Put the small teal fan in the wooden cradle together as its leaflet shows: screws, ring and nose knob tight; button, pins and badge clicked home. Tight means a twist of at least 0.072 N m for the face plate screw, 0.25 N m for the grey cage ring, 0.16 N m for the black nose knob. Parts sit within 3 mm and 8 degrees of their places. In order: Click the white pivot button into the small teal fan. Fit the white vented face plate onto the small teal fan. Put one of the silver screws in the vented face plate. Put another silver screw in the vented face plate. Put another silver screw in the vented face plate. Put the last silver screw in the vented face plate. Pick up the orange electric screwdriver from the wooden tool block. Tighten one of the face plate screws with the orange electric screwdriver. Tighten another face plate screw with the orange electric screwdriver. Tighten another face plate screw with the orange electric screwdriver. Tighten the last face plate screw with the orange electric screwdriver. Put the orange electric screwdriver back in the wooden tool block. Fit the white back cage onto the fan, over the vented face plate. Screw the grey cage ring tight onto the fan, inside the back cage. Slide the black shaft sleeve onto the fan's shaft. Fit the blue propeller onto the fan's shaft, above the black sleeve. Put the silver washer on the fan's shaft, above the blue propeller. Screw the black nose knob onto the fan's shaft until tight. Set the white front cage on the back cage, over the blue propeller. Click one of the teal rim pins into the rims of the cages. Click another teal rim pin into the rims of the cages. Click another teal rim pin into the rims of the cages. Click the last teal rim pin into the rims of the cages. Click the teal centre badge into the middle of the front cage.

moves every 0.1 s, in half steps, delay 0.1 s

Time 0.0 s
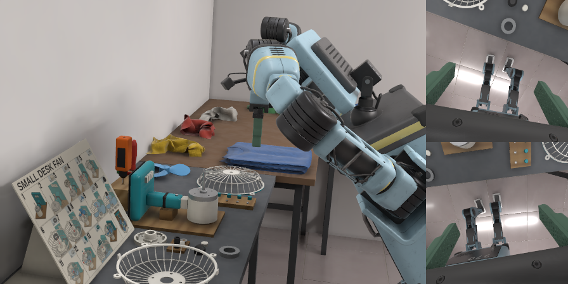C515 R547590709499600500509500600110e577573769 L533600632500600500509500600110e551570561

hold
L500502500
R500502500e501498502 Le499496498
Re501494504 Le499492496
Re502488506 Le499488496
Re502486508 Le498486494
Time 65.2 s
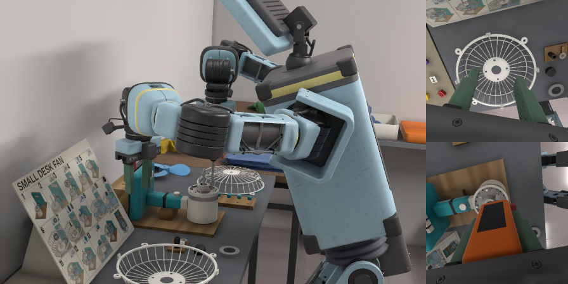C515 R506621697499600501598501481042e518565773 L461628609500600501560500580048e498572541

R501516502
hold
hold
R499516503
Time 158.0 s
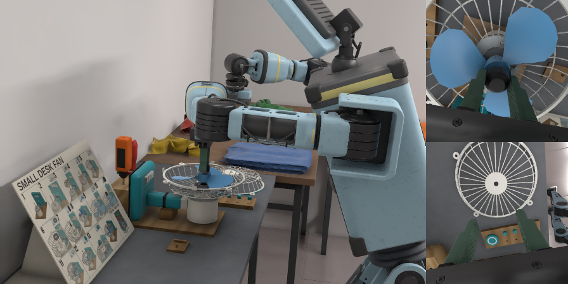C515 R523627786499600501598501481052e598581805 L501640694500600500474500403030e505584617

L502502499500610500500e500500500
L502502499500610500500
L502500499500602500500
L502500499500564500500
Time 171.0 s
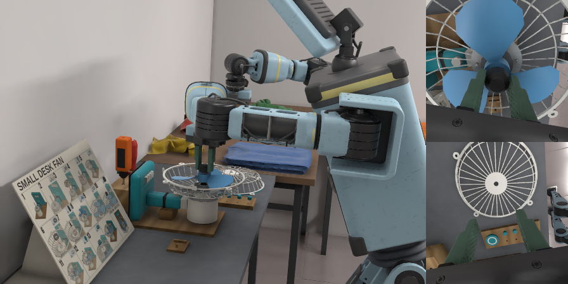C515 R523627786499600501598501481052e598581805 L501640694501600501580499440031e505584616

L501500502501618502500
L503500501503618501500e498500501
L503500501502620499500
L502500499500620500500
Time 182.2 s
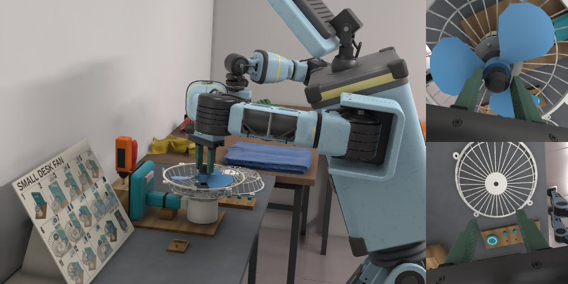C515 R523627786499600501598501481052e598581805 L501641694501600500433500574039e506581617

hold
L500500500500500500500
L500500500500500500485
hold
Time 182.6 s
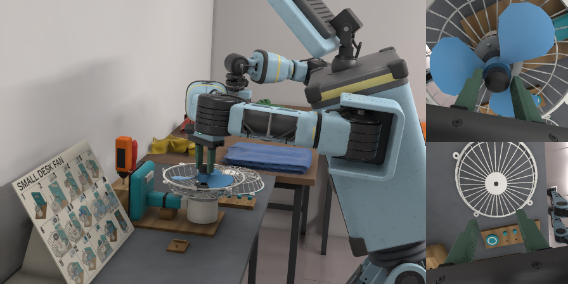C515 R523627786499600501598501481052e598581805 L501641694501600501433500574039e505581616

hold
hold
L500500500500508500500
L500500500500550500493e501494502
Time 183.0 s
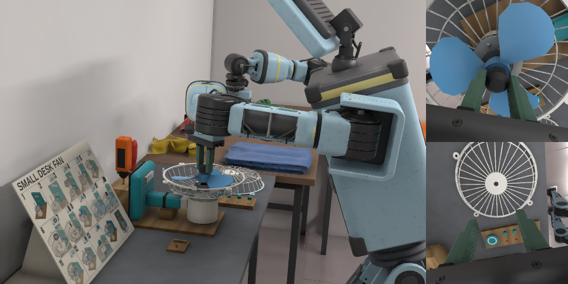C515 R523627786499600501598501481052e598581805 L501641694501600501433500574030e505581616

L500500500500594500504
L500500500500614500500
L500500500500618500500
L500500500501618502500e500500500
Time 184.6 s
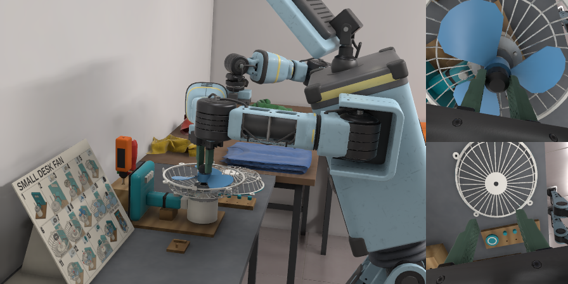C515 R523627786499600501598501481052e598581805 L501641694501600500551500414030e505584616

L503500501502618499500
L503500501502620499500
L503500501500620500490e500502500
L500500500501620502490
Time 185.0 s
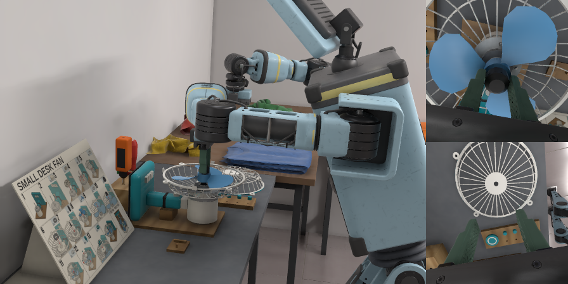C515 R523627786499600501598501481052e598581805 L502641694501600501467501406032e505585616

L499500503500612500500
L501500502500572500500
hold
hold
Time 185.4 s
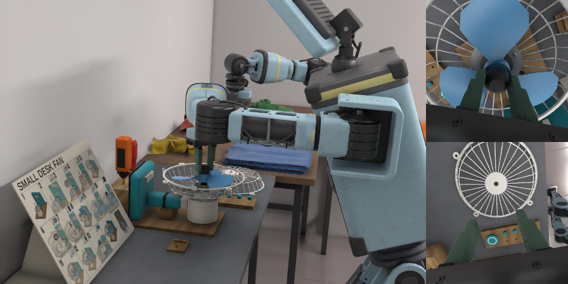C515 R523627786499600501598501481052e598581805 L501641694500600500418501443031e505585616

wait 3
R500500500500500500460 L500500500500504500515
R500500500500500500460
R500500500500500500460
L500500500
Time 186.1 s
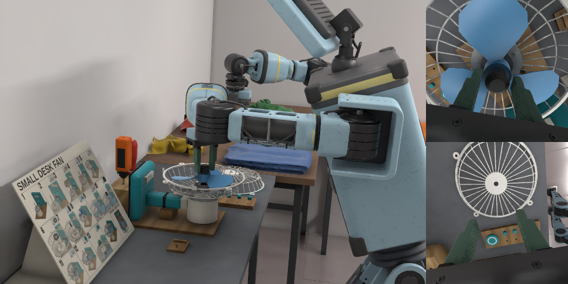C515 R523627786499600501598501481052e598581805 L501641694500600501417500445046e505585616

hold
R500500500500500500469
hold
hold
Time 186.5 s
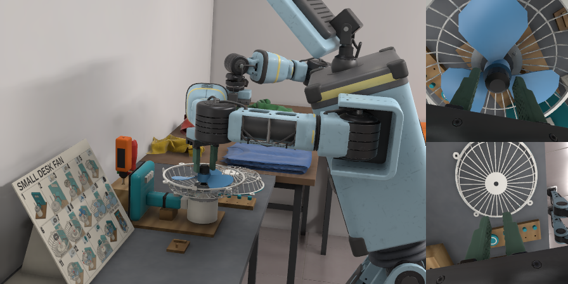C515 R523627786499600501598501481012e598581805 L501641694500600501416501445046e505585616

hold
hold
R503508510496500501500 L500492500
R507524527486500502500 L500478500e500482500
R511542547478500503500 L500468500e500476500
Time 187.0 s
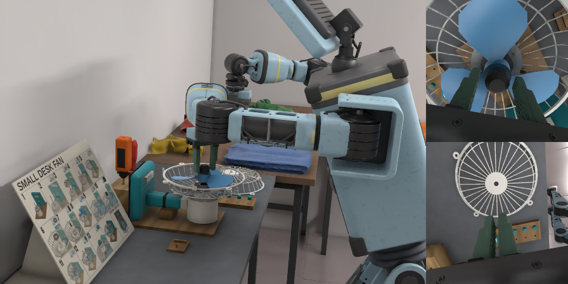C515 R523628787499600500598501481006e599581805 L501640694500600501416501445046e505585616

R514554561470500506500 L500466500
R514560569466500507500 L500468481500496500500
R515560571465500507500 L501470445500492500500
R514560569466500507500 L501476413499488498500
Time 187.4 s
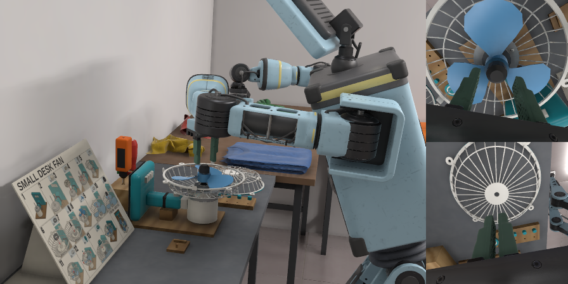C515 R526639799496598479598500481006e606585806 L502633693500600501417500444046e505580615

R514560569467500509500 L502486396499486498500e494490399
R514558567469500508500 L502496390500486500500e501494388
R514550561473500507500 L501498388500486500500e509498386
R511538547478500505500 L502498390499486498500e516500389
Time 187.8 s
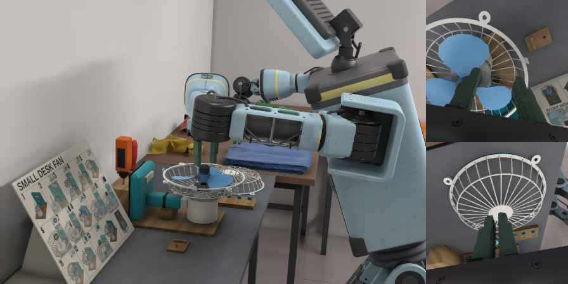C515 R529652814491589455598501481006e603589805 L502630672500600501423500436046e504578594

R506526532486500502500 L503498387499484498500
R504514518492500501500 L503496387499484498500
L503498387499486498500
L502498390497486499500
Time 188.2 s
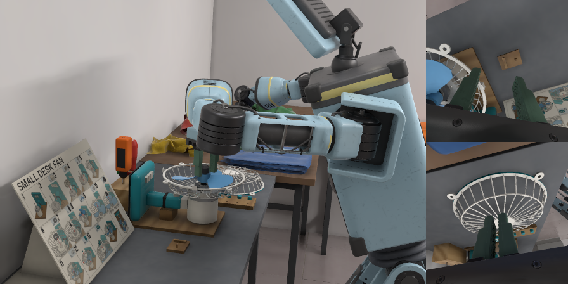C515 R531658822489582444598501481006e594594804 L502629648500600501431501428046e509579570

L501498388498486501500e556500402
L502498390500486500500e564500406
L504496389499484498500e569506410
L504498396499486498500e571504422
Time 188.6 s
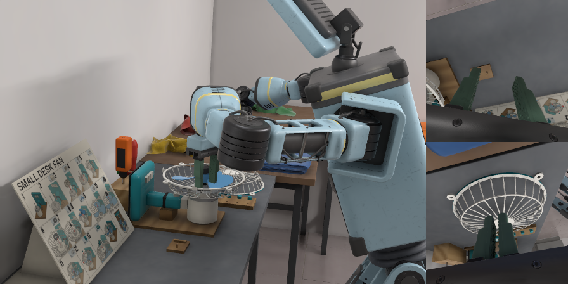C515 R531658822489582444598500481006e594594804 L502628624500600501439501421046e521580548

L501496407498488501500e567502436
L502498428498490501500
L501502451
L498500475500498500500
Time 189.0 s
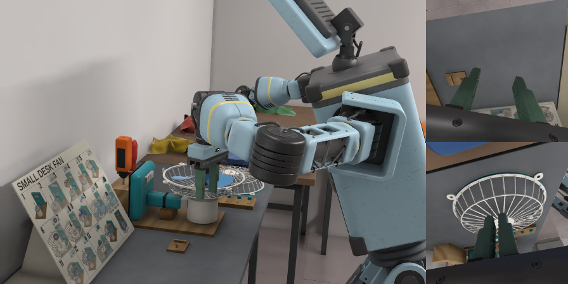C515 R531658822489582444598500481006e594594804 L503628603500600501446501416046e535581533

L499498492500498500500
hold
L500500500
hold
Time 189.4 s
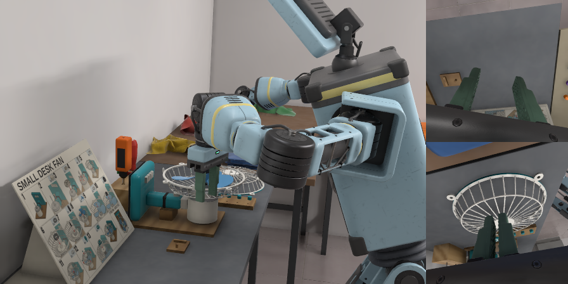C515 R531658822489582444598500481006e594594804 L502628600500600501448501415046e538581531

R498510492
R495526478
R492544469
R491554465
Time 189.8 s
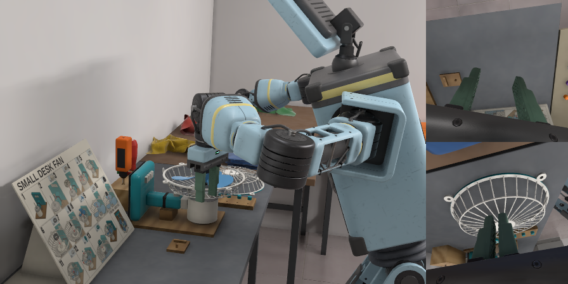C515 R530662819489582444598500481006e594594804 L502628600500600501448501415046e538581531

R491552467
R496540474
R496530480
R496526482
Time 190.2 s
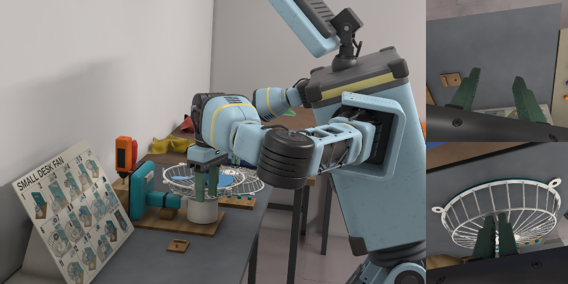C515 R529672812489582444598500481006e594598803 L502628600500600501448501415046e538582531

R498520486
hold
R499502498
hold
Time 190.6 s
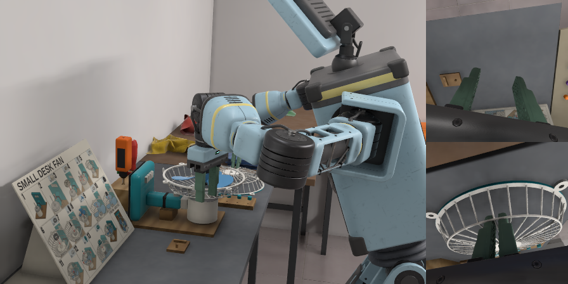C515 R528675810489582444598500481006e594599803 L502628600500600501448501415046e538581531

hold
R500500500501500502494
hold
hold
hold
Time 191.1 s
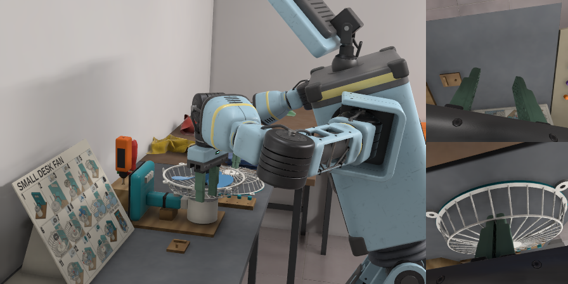C515 R528676810488582444598501481001e594599803 L502628600500600501448501415046e538581531

R500492500
R500478500
R500466500
R500464500
R498472501
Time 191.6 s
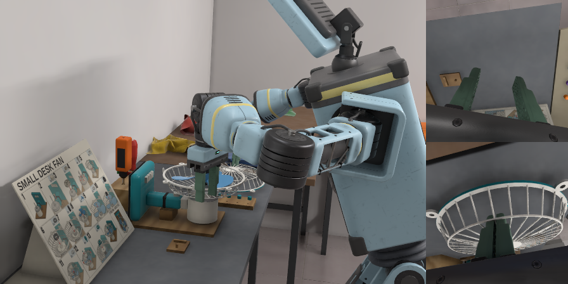C515 R528672810488582444598501481001e596597804 L502628600500600501448501415046e538581531

R500484500
hold
hold
R500500500
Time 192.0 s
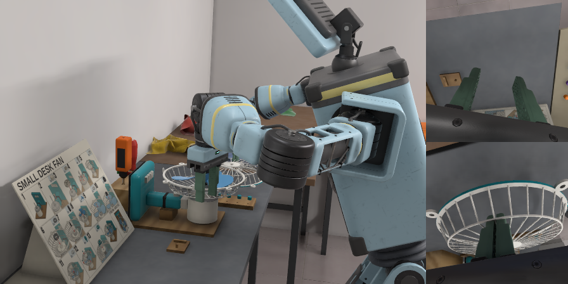C515 R528668810488582445598501481001e597596804 L502628600500600501448501415046e538581531

R498490492
R494470477
R489450459
R485436442
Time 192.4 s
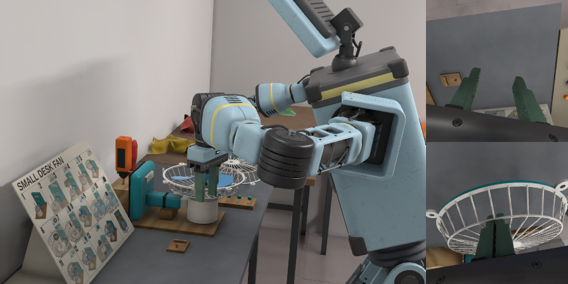C515 R527664807488582445598501481001e599594805 L502628600500600501448501415046e538582531

R485428433
R484428432
R481430430
R481428430
